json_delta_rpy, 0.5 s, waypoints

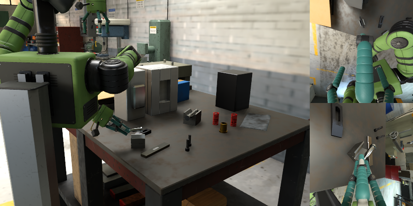R 263 -202 1081, 16 -80 -58, 12 -57 82, 12. L 411 -41 1480, 0 0 -100, 0 -100 0, 102. Camera -786 -473 1515, 95 14 -28, 14 -99 1

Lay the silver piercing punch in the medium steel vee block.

{"right": {"position": {"x": -1.2, "y": -2.0, "z": -1.8}, "rotation": {"roll": -1.1, "pitch": -0.1, "yaw": 0.0}, "grip": 0.00}, "left": {"position": {"x": 0.0, "y": -0.5, "z": 0.0}}}
